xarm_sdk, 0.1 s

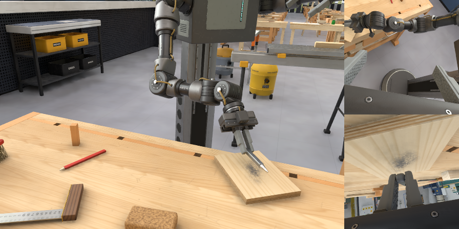R 687 -253 63, 77 -11 -63, 13 99 -1, 13. L 483 73 464, -21 -74 -63, -97 8 23, 110. Camera 1286 -768 485, -85 37 -38, 39 92 2
right.set_servo_cartesian([686.9, -252.8, 63.1, -179.1, 50.9, 173.1])
right.set_gripper_position(102)
left.set_servo_cartesian([483.1, 72.6, 464.3, 159.9, -47.6, -79.5])
left.set_gripper_position(850)

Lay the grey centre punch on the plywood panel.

right.set_servo_cartesian([686.5, -251.3, 38.7, -179.3, 51.1, 173.0])
right.set_gripper_position(0)
left.set_servo_cartesian([482.4, 71.6, 464.6, 159.9, -47.5, -79.4])
